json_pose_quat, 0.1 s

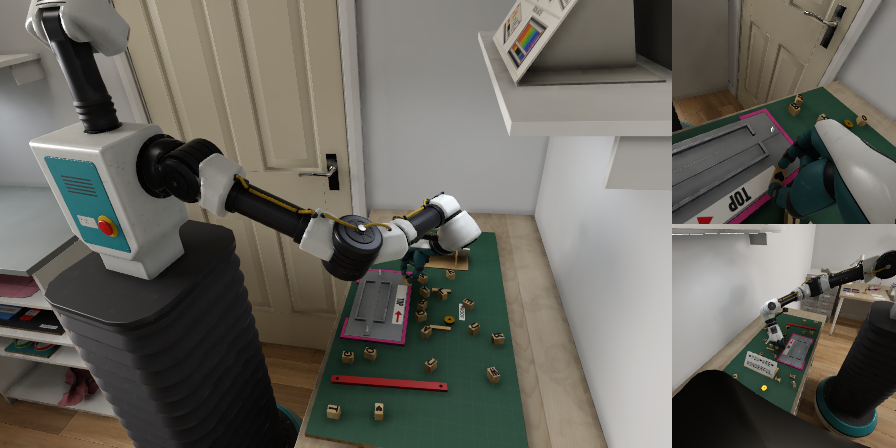R 321 -519 76, -22 24 -94, 72 69 1, 10, tips 15 30 124, 15 64 125, 6 45 63, -10 42 56, -22 41 51. Base. Camera -534 -747 789, 76 38 -52, 40 -91 -9
{"arm": {"position": [0.321, -0.519, 0.076], "rotation": [0.153, -0.388, -0.906, -0.069], "gripper": 0.010, "thumb": [0.015, 0.030, 0.124], "index": [0.015, 0.064, 0.125], "middle": [0.006, 0.045, 0.063], "ring": [-0.010, 0.042, 0.056], "little": [-0.022, 0.041, 0.051]}, "base": [0.000, 0.000, 0.000]}

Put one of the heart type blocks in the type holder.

{"arm": {"position": [0.275, -0.499, 0.076], "rotation": [0.167, -0.187, -0.967, -0.032], "gripper": 0.000, "thumb": [0.016, 0.041, 0.121], "index": [0.017, 0.054, 0.123], "ring": [-0.010, 0.043, 0.056], "little": [-0.021, 0.041, 0.051]}}
